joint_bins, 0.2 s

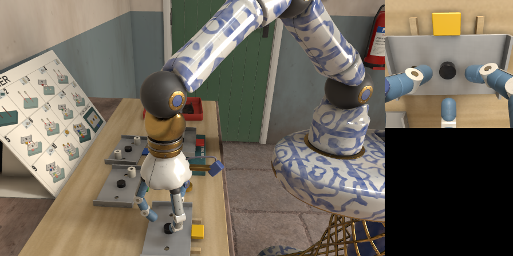R joints -26 42 15 82 -11 58 -16, 498 311 68, -1 0 -100, 51 86 0, 40, tips 0 -29 147, 24 14 147, -24 14 147. Torso joints 526. Base. Camera 440 758 487, 3 -89 -45, -100 -4 2

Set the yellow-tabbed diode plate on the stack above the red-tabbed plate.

127 131 128 129 126 125 127 73 128 128 128 128 128 128 128 128 128 128 128 128 128
